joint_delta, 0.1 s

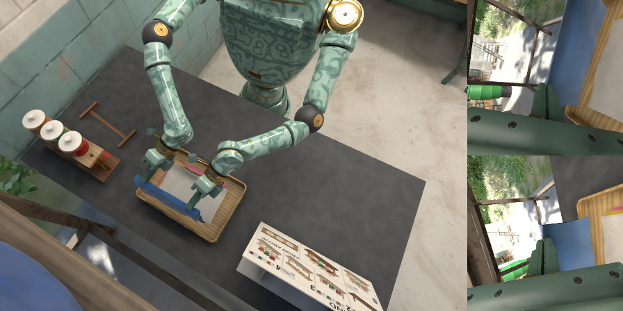R joints 100 3 -124 57 -150 67 -17, 738 -115 194, 79 -27 -55, -57 2 -82, 2. L joints 65 10 -50 63 41 -56 -41, 743 64 198, 79 -27 -55, -57 1 -82, 2. Torso joints 343. Base. Camera 835 287 1035, -33 -20 -92, -47 88 -2

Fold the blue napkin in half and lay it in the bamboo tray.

R500500499500500501500498 L500500500501498499501498 B500500500
